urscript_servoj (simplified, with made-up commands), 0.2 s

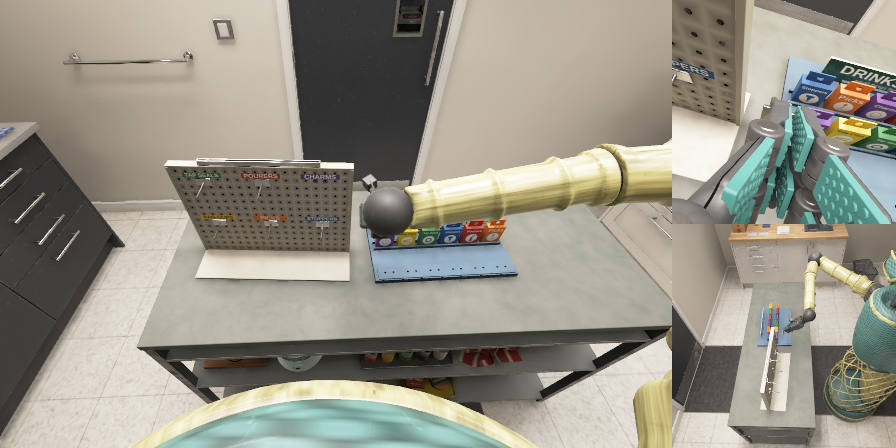R joints 100 41 71 134 43 80 -81, 661 -74 258, 68 1 -74, 3 -100 2, 3. Torso joints 762. Base. Camera 130 1 791, 69 2 -73, 3 -100 0
servoj([1.7388, 0.7236, 1.2404, 2.3301, 0.7571, 1.4013, -1.4208])
rq_move(248)
set_torso([0.762])
set_base([0.000, 0.000, 0.0000])

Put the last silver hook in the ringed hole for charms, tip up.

servoj([1.7312, 0.6021, 1.2477, 2.3494, 0.6277, 1.5273, -1.2878])
rq_move(255)
set_torso([0.760])
set_base([0.000, 0.000, 0.0002])
